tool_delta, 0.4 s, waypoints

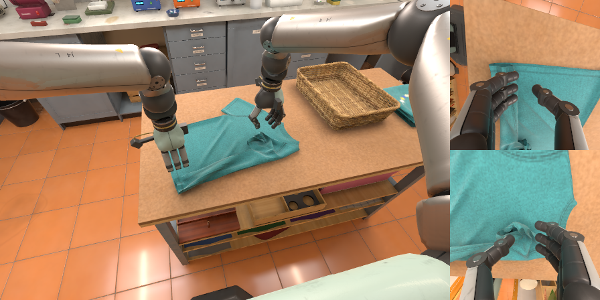R 141 506 555, 1 100 0, 92 -1 38, 34, tips 0 -27 145, 23 25 147, 0 25 146, -23 25 147. L -152 512 394, 0 100 -1, -38 0 93, 23, tips 0 21 145, 23 -19 146, 0 -19 146, -23 -19 147. Base. Camera 587, 0 76 65, 100 0 0

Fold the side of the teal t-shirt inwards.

R497499500502502514526t500486500i500514500m500514500r500514500 L500499500501500500501t500500500i500499500m500500500r500500500 B500500500
